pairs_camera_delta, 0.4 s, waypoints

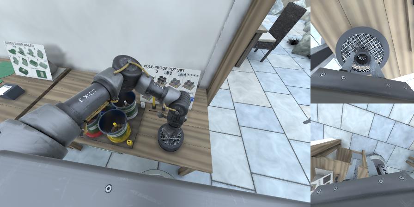R 624 87 447, 0 60 80, 29 76 -58, 26. L 95 179 672, 0 60 80, 76 -52 39, 43. Base. Camera 750, 0 -60 -80

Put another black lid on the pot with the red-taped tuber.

R: position x=-1 y=+0 z=-1 rotation rx=+0.0 ry=+0.0 rz=+0.0 | L: position x=-87 y=-60 z=-55 rotation rx=+0.0 ry=+0.0 rz=+0.1 grip=-15 | base forward=+0 left=+0 turn_left=+0.0
